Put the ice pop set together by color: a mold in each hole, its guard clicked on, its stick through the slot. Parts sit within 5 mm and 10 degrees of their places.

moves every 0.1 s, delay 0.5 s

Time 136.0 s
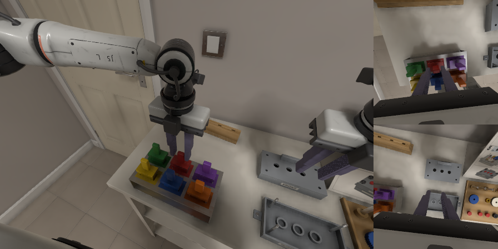C544 R573584294508598518592500461034e626517234 L497597313500600500592500461034e422520312

L500511500
L500512500
L500513500
hold
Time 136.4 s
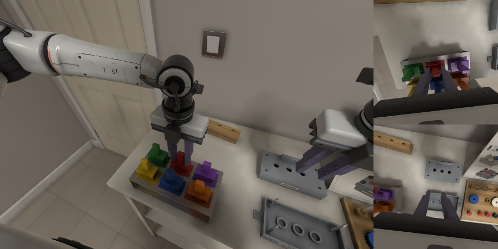C544 R573584294508598518592500461034e626517234 L496602313500600500592500461034e422523312

L500514500
hold
hold
L500516500
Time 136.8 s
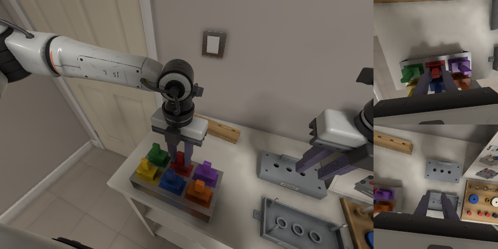C544 R573584294508598518592500461034e626517235 L496604313500600501592500461034e423523313

L500518500
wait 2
L500507500
L500495500
L500481500
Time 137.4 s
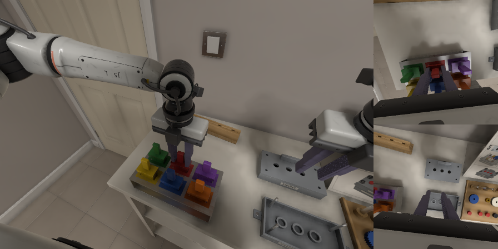C544 R573584294508598519592500461034e626517235 L497604314500600501592500461034e423523313

L500467500
L498463500
L494465502e493483493
L484472505e484487491
L473480508e474495489
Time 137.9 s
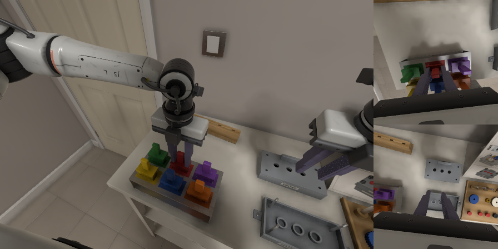C544 R573584294508598518592500461034e626517234 L496603313500600500592500461034e422522312

L461487511e466502486
L455492514e461506483
L457495513
L464498510
